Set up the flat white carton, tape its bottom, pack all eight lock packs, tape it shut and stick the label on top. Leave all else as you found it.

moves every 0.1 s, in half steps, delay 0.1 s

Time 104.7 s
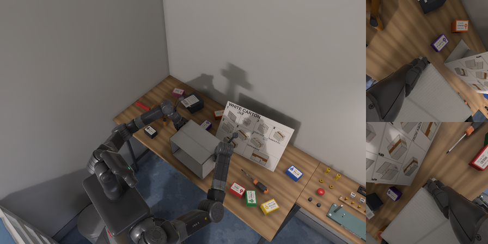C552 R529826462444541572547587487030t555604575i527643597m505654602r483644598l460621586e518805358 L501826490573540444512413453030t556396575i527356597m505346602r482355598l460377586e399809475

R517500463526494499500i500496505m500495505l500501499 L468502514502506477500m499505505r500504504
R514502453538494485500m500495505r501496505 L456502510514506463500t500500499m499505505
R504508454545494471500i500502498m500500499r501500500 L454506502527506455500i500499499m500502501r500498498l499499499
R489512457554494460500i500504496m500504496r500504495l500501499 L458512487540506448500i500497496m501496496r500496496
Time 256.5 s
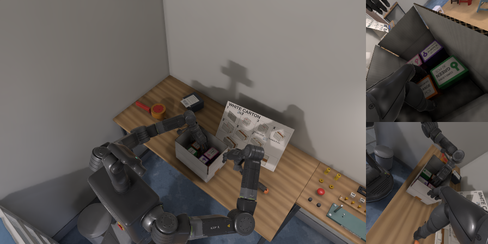C552 R552810417510599490431514571096t515488623i521606624m504607625r487607622l472605602e548790340 L508852478490599510431486571069t515495625i521411626m504410625r488410621l473409608e426809471

Lt500496500i500504500m500505500r500505500l500508501
Lm500505500r500505500l500507501
Lt500496500i500504500m500505500r500505500l500505500
Lt500497500i500504500m500505500r500505500l500505500
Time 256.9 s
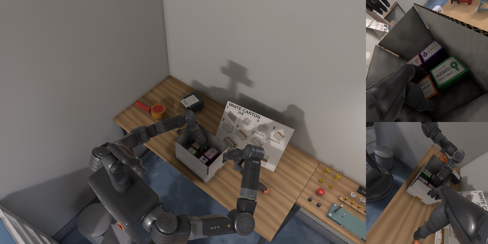C552 R552810417510599490431514571096t515488623i521606624m504607625r487607622l472605602e548790340 L508852478490599510431486571060t515491625i521416626m504416625r488415621l473418609e426809471

Lt500496500i500504500m500505500r500505500l500504500
Lt500496500i500505500m500505500r500505500l500505500
Lt500496500i500505500m500505500r500505500l500504500
Lt500501500i500505500m500499500r500505500l500504500
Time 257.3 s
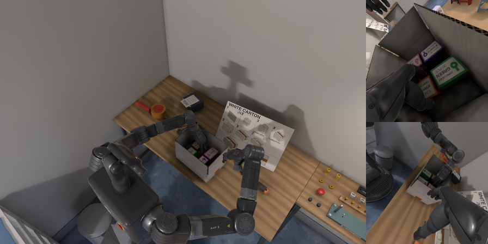C552 R552810417510599490431514571096t515488623i521606624m504607625r487607622l472605602e548790340 L508852478490599510431486571053t516489625i521421626m504421626r488421621l473424609e426809471

Lt500494499i500502499m500501499l499500500
Lt500486498i500504499m500503499r500501500l500499500
Lt500479497i500506499m500505499r500501500
Lt500482498i500508499
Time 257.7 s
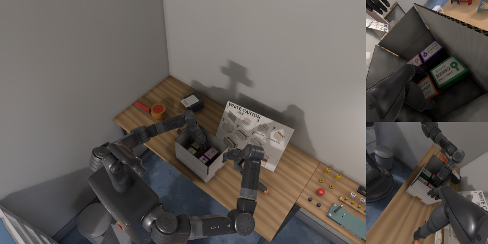C552 R552810417510599490431514571096t515488623i521606624m504607625r487607622l472605602e548790340 L508852478490599510431486571052t516487624i521421625m504421625r488422622l472424609e426809471

Lt500482498i500511499m500507499l500502500
hold
Lt499482498
Lm500506499r500503499
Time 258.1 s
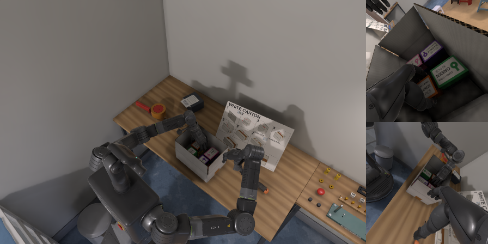C552 R552810417510599490431514571096t515488623i521606624m504606625r487607622l472605602e548790340 L508852478490599510431486571050t516487624i521422625m504422625r487422622l472425609e425809471

hold
hold
hold
L499458494
L498418489
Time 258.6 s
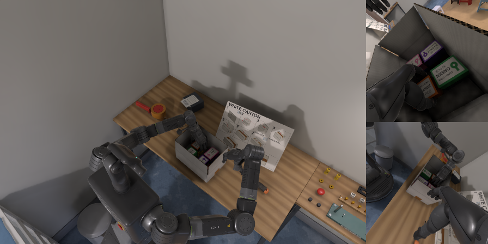C552 R552810417510599490431514571096t515488623i521606624m504607625r487607622l472605602e548790340 L508852478490599510431486571050t516487625i521422625m504422625r487423621l472425609e425809471

L500392483
L498396479e509460519
L501390478
L500382483500498500500
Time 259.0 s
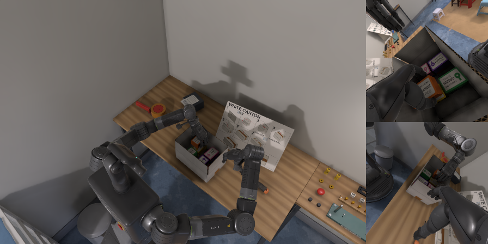C552 R552810417510599490431514571096t515488623i521606624m504607625r487607622l472605602e548790340 L509830474490599510431486571050t516487625i521422625m504422625r487423621l472425609e427801475

L491380496500496500500
L474388516500494500500
L444414551500490500500
L418444584498488499500
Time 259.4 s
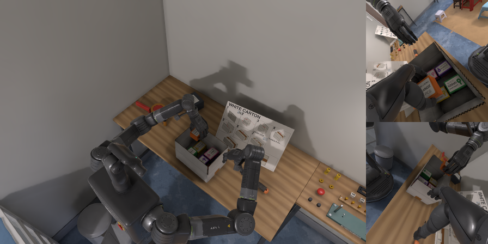C552 R553810417509599490431514571096t515488623i521606624m504607625r487607622l472605602e548790340 L505810477490599510428486568050t516487625i521422625m504422625r487423621l472425609e426792478

L390474613499484502500
L378492626499482502500t498481497i500509499
L379510625499482502500
R491498509t500508501i500493501m500497500r500497500l500498501 L392528610500484500500
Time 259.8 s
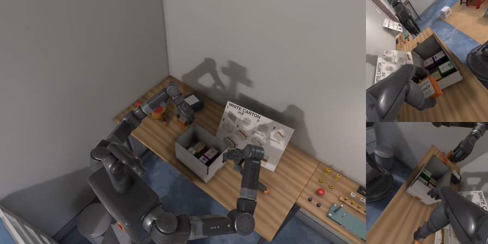C552 R552810417510599490431514571096t515488623i521606624m504607625r487607622l472605602e548790340 L483807499489599508421486559050t515487625i521422625m504422625r487423621l472425609e409791485

R460498552t500510501i500490501m500491500r500492500l500494503 L414556586500486500500
R423500605500498500500t500509501m500488500r500489500l500490505 L437584563502488501500
R395500639t500507500i500494500m500495500r500490500l500495502 L460610543502492501500
R391500648i500496500m500495500r500496500l500498501 L471626531502494501500e463542486
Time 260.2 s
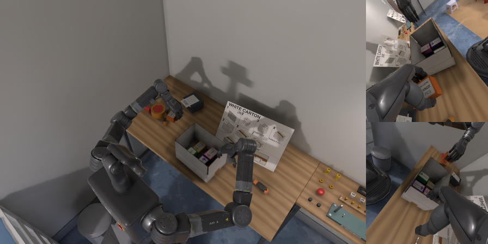C552 R540810433509599490431514571082t515499624i521595625m504596625r487595622l473594608e544790355 L469822513488599507416486553050t515487625i521422625m504422625r487423621l472425609e398796485

R390498647501498498500t500505501i500496501m500499500r500498500 L476634520500496500500
R399498634t500501500i500499500m500496500r500499500 L478624516501496498500
R431500586m500498500 L487582508
R470498535t500499500 L494532501
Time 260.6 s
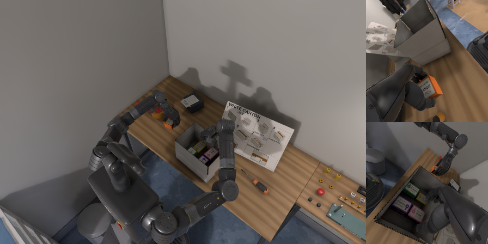C552 R521811459510599489430515570076t515502624i521592625m504593625r488593622l473594607e533786377 L465846518488599507415486551050t515487625i521422625m504422625r487423621l472425609e393804482

hold
hold
R503498495502500501500
hold
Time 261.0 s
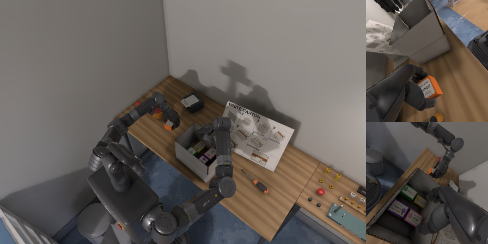C552 R521811459510599490430514570077t515501624i521593625m504593625r488593622l473594607e532786378 L466846517488599507415486551050t515487625i521422625m504422625r487423621l472425609e393804482

hold
R501544498500502500500
R507590497500504500500
R510618497500506500500e496554482
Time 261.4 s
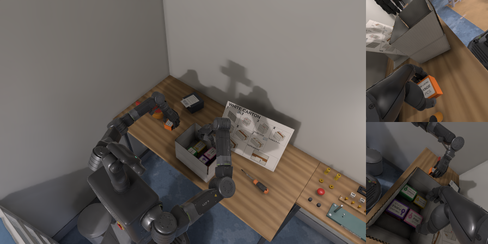C552 R521819460510599490431514571077t515501624i521593625m504593625r488593622l473594607e532790377 L465846517488599507415486551050t515487625i521422625m504422625r487423621l472425609e393804482

R513608499 L502502497
R516596499500504500500 L501524496
R518586498 L500552497
R517572497 L498566496
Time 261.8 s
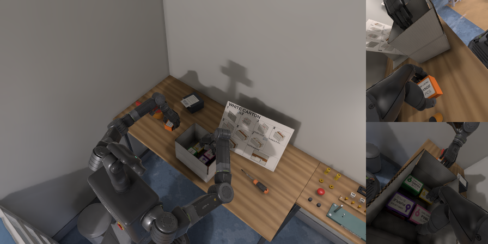C552 R524838460509599489433514573076t515501624i521593625m504593625r488593622l473594607e530798374 L465851517488599507415486551050t515487625i521422625m504422625r487423621l472425609e393806481

R515568496t500502500i500497500m500497500r500498500l500498501 L500564497
R508558496t500503500m500499500r500497500 L500554497
R504548498t500509500i500494500m500497500r500497500 L500544497
R500528497t500501500i500498500m500499500 L500526497
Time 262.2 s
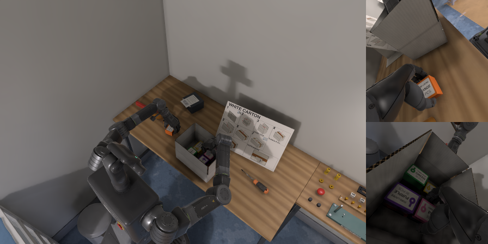C552 R526850460509599489433514573070t515505625i521589625m504591625r488591622l472592608e528803374 L465862517488599507415486551050t515487625i521422625m504422625r487423621l472425609e395810479

Rt500499500i500500501m500499500
Ri500502500
Rt500502500i500496500m500497500r500498500l500497501 Lt500486498i500507499m500504499r501501500
Rt500504500m500495500r500495500l500495501 Lt500495500i500502500m500502500r500501500l501500500
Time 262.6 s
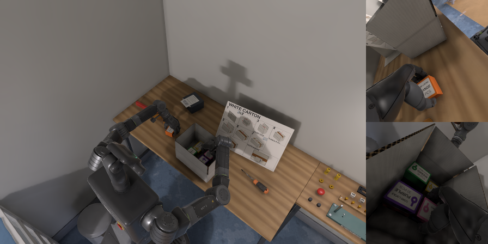C552 R526852460509599489433514573069t515505625i521588625m504589625r488590622l472591609e528803374 L465864517488599507415486551051t515487625i521422625m504422625r487422621l472425609e395810478

Rt500504500i500495500m500495500 Lt500501500i500499500m500499500r500499500l500499500
Rt500504500i500495500m500495500r500495500l500495500 Lt500501500l500498500
R500498497t500504500i500495500m500495500r500495500l500496500 Lt500501500i500498500m500498500r500498500l500498500
Rt500504500i500495500m500495500r500495500l500496500 Lt500502500i500497500m500497500r500497500l500497500
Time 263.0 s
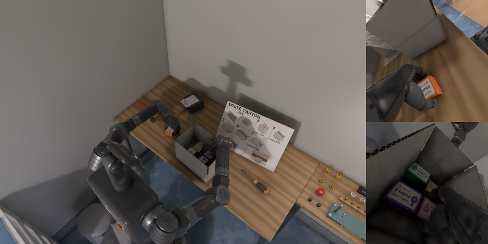C552 R526852460509599489433514573059t515509625i521582625m504583625r488584622l473585609e528803374 L465864517488599507415486551054t515490625i521421625m504421625r487421621l473423609e395810478

Rt500504500i500495500m500495500r500495500l500496500 Lt500505500i500494500m500494500r500493500l500493500
Rt500499500i499500500m500495500r500495500l500496500 Lt500507500i500491500m500491500r500490500l500487499
Rt500503500i500499500m499500500r500495500l500495500 Lt500505500
Rt500510499i500496499m500500499 Lt500502500
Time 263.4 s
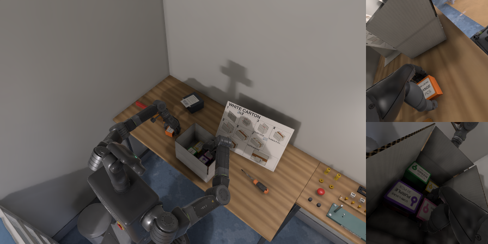C552 R526852460509599489433514573054t515510625i521579625m504579625r488578622l473579609e528803374 L465864517488599507415486551070t515496625i521411625m504412625r487412621l473410609e395810478

Rt501518498i500492499m500498499r500499500 Li500499500
Rt500519497i500492499m500496499r500498499 Ll500499500
Rt500519497i500490499m500494499l500499500
Ri500489499l500498500
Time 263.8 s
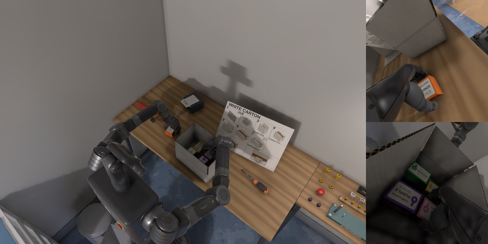C552 R526852460509599489433514573051t516514624i521579625m504579625r487578622l473577609e528803374 L465864517488599507415486551071t515496625i521410625m504411625r487410621l473408608e395810478

hold
Rl500499500
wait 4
R502498497 L501496496
hold
Rt498518498
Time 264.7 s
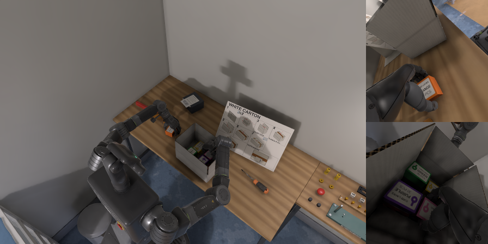C552 R526852460509599489433514573050t516513624i521578625m504579625r487578621l472576609e528803374 L465864517488599507415486551071t515496625i521410625m504411625r487410621l473408608e395810478

hold
hold
R497458498
R490418497
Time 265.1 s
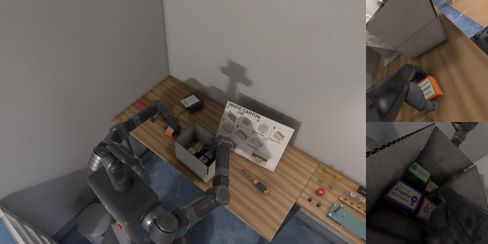C552 R527852460509599489433514573051t515513624i521578625m504578625r487578621l472576609e528803374 L465864517488599507415486551071t515496625i521410625m504411625r487410621l473408608e395810478

R483390500
R478396496
R481390496500498500500
R486382492500496500500e515444510
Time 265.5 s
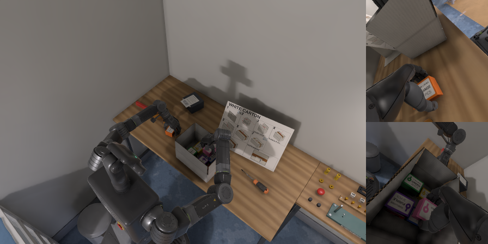C552 R523833460509599490433514573051t515513625i521578625m504578625r487578621l472576609e530798374 L465864517488599507415486551071t515496625i521410625m504411625r487410621l473408608e395810478

R498380482500494500500e519440504
R518390464500494500500 L502488497t500503500i500497500m500497500r500497500l500497499
R549416432 L503444495
R577442403 L506392492500502500500t500502500
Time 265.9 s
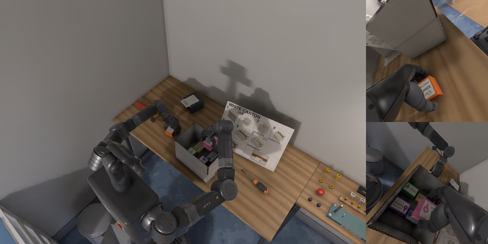C552 R526809454510599490430514570051t515513625i521578625m504578625r487578621l472576609e536786372 L466861517488599507415486551075t515498625i521408626m504409625r487408621l473406608e394810479

R601474373 L508358489
R615490356t501519498l501499500 L514350483500504500500
R620500350 L517350480499506502500e520442524
R620502352 L520354475499508502500
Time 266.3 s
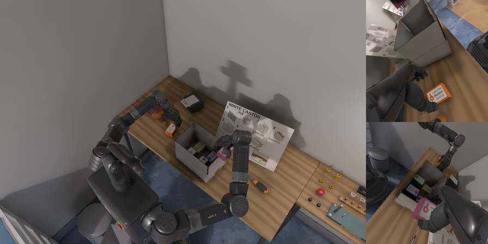C552 R547806429510599491430514570050t515513625i521578625m504578625r487578621l473576609e546788351 L468833515489599508416486553076t515499625i521408625m504408625r487408621l473406607e395801483

R611512363 L528366464499508502500
R600528377e514498404 L538386446500510500500
R579556404e504510422 L558418419500512500500
R558584429t500518497i499490499r501498500l499500500 L575450392500514500500
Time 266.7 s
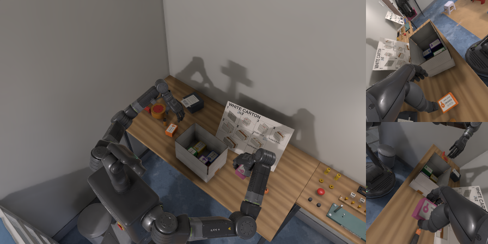C552 R565810407510599491430514570050t515513625i521578625m504578625r487578621l473576609e549788336 L474813508489599508419486557076t515499625i521408625m504408625r487408621l473406607e400793486

R538614454 L592482364500516500500
R527626470500502500500 L600500350500516500500
R521632478 L606508342498516499500
R518624478 L598508349498516499500
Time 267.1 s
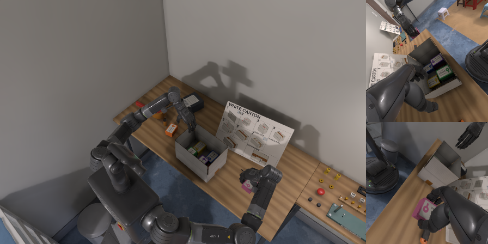C552 R573832399509599490431513571050t515513625i521578626m504579625r488578622l472577609e547795327 L492810482489599510426485565076t515499625i521408625m504408625r487408621l473406607e414794483

R510582485 L565504399498512499500
L526500457
hold
R493494503 L492498504
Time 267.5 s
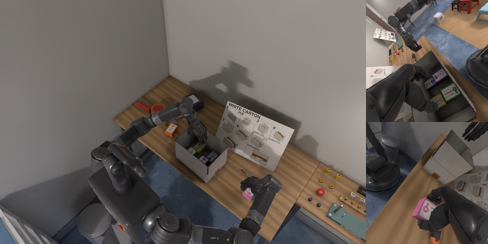C552 R575846396509599490431513571050t515513625i521578626m504579625r488578622l472577609e545801325 L504810465490599510430486570076t515499625i521408625m504408625r487408621l473406607e427796477

hold
hold
hold
L497500500
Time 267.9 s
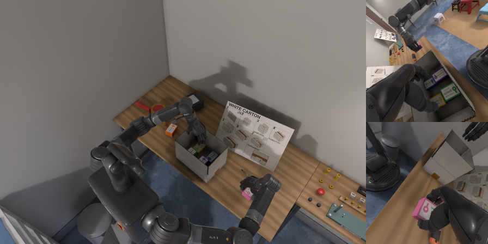C552 R575846396509599490431514571050t515513625i521578626m504579625r488578622l472577609e545801325 L504811465490599510430486570076t515499625i521408625m504408625r487408621l473406607e427796477

Rt499518497l501499500 L496500502
hold
hold
hold
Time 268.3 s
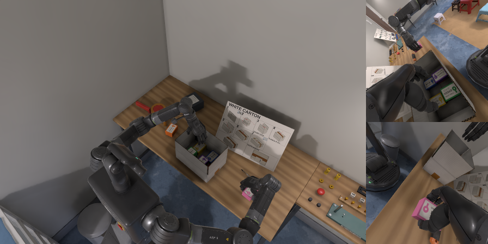C552 R575846396509599490431514571050t515513624i521578626m504579625r488578622l473576609e545801325 L504811465490599510430486570076t515499625i521408625m504408625r487408621l473406607e426796477

L496544499
L494588501
L490616500
R497502500 L486608502500502500500
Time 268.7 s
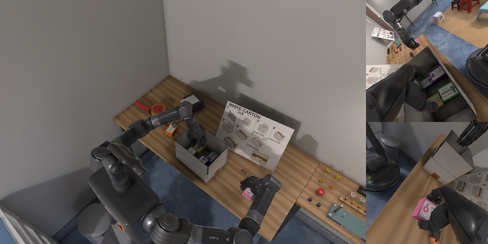C552 R575846396509599490431514571050t515513624i521578626m504579625r488578622l473577609e545801325 L503824465490599509430486570076t515499625i521408625m504408625r487408621l473406607e423803475

R497524500 L481596499
R497552500 L478586499
R497566500 L481576499
R497564500 L483568500t500498500i500502500m500503500r500503500l500502501
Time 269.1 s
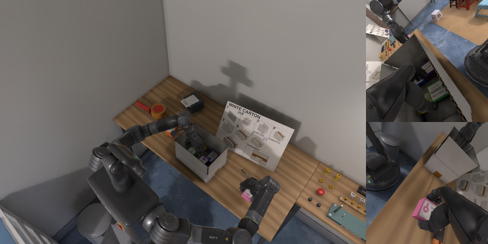C552 R575853396509599490431513571050t515513624i521578626m504579625r488578622l473577609e544802325 L500840465490599510431486571076t515499625i521408625m504408625r487408621l473406607e418810474

R497556500 L488560499i500501500m500501500l500503501
R498544499 L492548501t500492500i500504500m500502500r500502500
R497526500 L496528499t500501500i499500500
R497508500 Lt500495500i500504500m500503500
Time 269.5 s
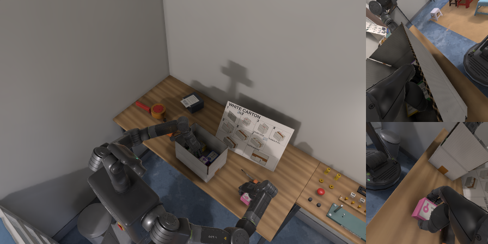C552 R575864396509599490431513571050t515513624i521578626m504579625r488578622l473576609e542807327 L498852465490599509431486571069t515494625i521410625m504410625r487410621l473409608e414816471

L498500499t500502500i500501500m500501500
Rt500514499i500493499m500497500r500498500 Lt500499500i500502500m500502500r500503500l500505501
Rt500505500i500497500m500499500r500499500l500499500 Lt500497500i500505500m500505500r500506500l500508501
Rt500499500i500501500m500501500r500501500l500501500 Lt500497500
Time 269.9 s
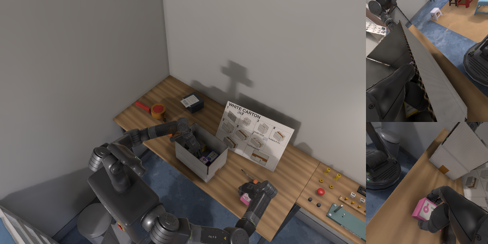C552 R575864396509599490431513571051t515513624i521578625m504579625r488578622l473576609e542807327 L498852465490599510431486571067t515494625i521412625m504412625r487412621l473412609e414816471

Rt500499500r500502500l500502500 Lt500497500i500505500m500505500r500505500l500505500
Rt500499500i500502500m500502500r500503500l500503500 Lt500497500i500505500m500505500r500505500l500504500
Rt500498500i500503500m500503500r500503500l500503500 Lt500497500i500505500m500505500r500505500l500504500
R498498499t500495500i500507500m500506500r500506500l500507500 Lt500497500i500505500m500505500r500505500l499504500
